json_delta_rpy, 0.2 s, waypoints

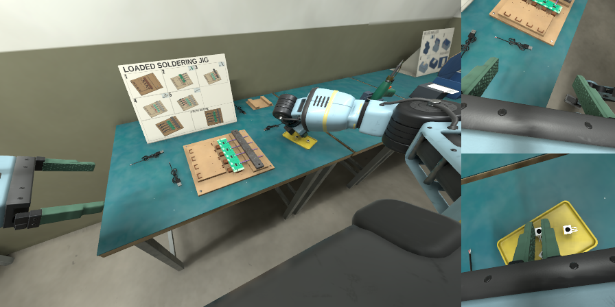R 582 -529 25, -1 -68 -73, -100 1 0, 11. L 479 165 179, 21 -74 -64, -96 -27 0, 110. Base. Head -23 46. Camera 214 -31 447, 64 -27 -72, -38 -92 0

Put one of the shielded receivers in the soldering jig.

{"right": {"position": {"x": -0.2, "y": 2.2, "z": 21.0}, "rotation": {"roll": 0.0, "pitch": 0.0, "yaw": 0.5}, "grip": 0.00}, "base": {"forward": 0.0, "left": -0.2, "turn_left": 0.0}}
